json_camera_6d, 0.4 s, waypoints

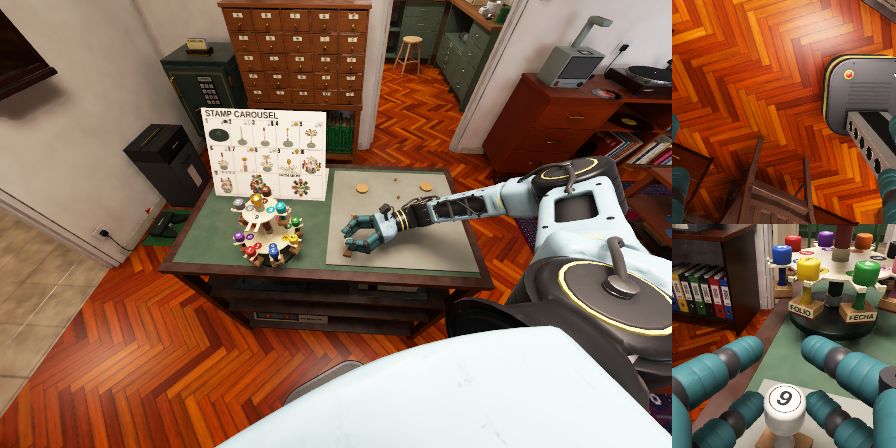R 39 42 642, -94 33 6, -24 -77 59, 20, tips 19 -19 131, 19 17 131, -19 20 131, -19 -19 131. L -509 179 144, 0 61 79, 90 -34 27, 112, tips 19 66 131, 19 -66 131, -19 -66 131, -19 66 131. Base. Head -26 52. Camera 622, 0 -61 -79
{"right": {"position": [0.039, 0.042, 0.642], "rotation": [-0.245, -0.538, -0.807, -0.235, -0.774, 0.587], "gripper": 0.020, "thumb": [0.019, -0.019, 0.131], "index": [0.019, 0.017, 0.131], "middle": [-0.019, 0.020, 0.131], "ring": [-0.019, -0.019, 0.131]}, "left": {"position": [-0.509, 0.179, 0.144], "rotation": [-0.434, -0.713, 0.551, 0.901, -0.342, 0.267], "gripper": 0.112, "thumb": [0.019, 0.066, 0.131], "index": [0.019, -0.066, 0.131], "middle": [-0.019, -0.066, 0.131], "ring": [-0.019, 0.066, 0.131]}, "base": [0.000, 0.000, 0.000], "head": [-0.451, 0.916]}

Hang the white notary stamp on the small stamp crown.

{"right": {"position": [0.039, 0.042, 0.642], "rotation": [-0.245, -0.537, -0.807, -0.235, -0.774, 0.587], "gripper": 0.002, "thumb": [0.019, -0.013, 0.129], "index": [0.019, 0.005, 0.127], "middle": [-0.019, 0.008, 0.127], "ring": [-0.019, -0.007, 0.128]}, "left": {"position": [-0.509, 0.179, 0.144], "rotation": [-0.434, -0.712, 0.551, 0.901, -0.343, 0.266], "gripper": 0.112, "thumb": [0.019, 0.066, 0.131], "index": [0.019, -0.066, 0.131], "middle": [-0.019, -0.066, 0.131], "ring": [-0.019, 0.066, 0.131]}, "base": [0.000, 0.000, 0.000], "head": [-0.450, 0.915]}
